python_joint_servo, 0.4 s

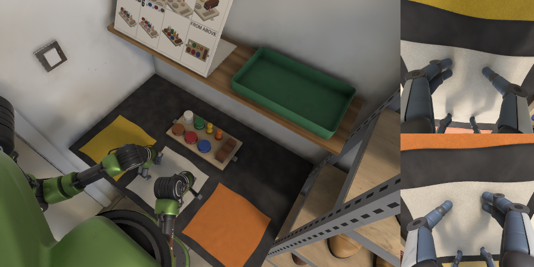R joints -34 -21 124 -22 -71 -145, 352 -83 17, -1 0 -100, -100 -1 1, 54, tips 0 -36 145, 12 35 147, -12 35 147. L joints -31 -21 125 -21 -70 -147, 354 96 17, -1 0 -100, 100 1 -1, 55, tips 0 37 145, 12 -35 147, -12 -35 146. Torso joints 599. Base. Camera 131 -308 991, 43 30 -85, 59 -80 1
right.servo_j([-0.594, -0.359, 2.170, -0.381, -1.236, -2.538])
right.gripper.move(0.054)
right.move_thumb(0.000, -0.036, 0.145)
right.move_index(0.012, 0.035, 0.147)
right.move_middle(-0.012, 0.035, 0.147)
left.servo_j([-0.547, -0.371, 2.179, -0.365, -1.222, -2.563])
left.gripper.move(0.055)
left.move_thumb(0.000, 0.037, 0.145)
left.move_index(0.012, -0.035, 0.147)
left.move_middle(-0.012, -0.035, 0.146)
torso.move(0.599)
base.move(0.000, 0.000, 0.000)

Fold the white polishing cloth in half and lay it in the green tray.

right.servo_j([-0.594, -0.360, 2.165, -0.382, -1.230, -2.535])
right.gripper.move(0.046)
right.move_thumb(0.000, -0.032, 0.145)
right.move_index(0.012, 0.030, 0.147)
right.move_middle(-0.012, 0.030, 0.147)
left.servo_j([-0.548, -0.372, 2.177, -0.366, -1.219, -2.561])
left.gripper.move(0.046)
left.move_thumb(0.000, 0.032, 0.145)
left.move_index(0.012, -0.030, 0.147)
left.move_middle(-0.012, -0.030, 0.146)
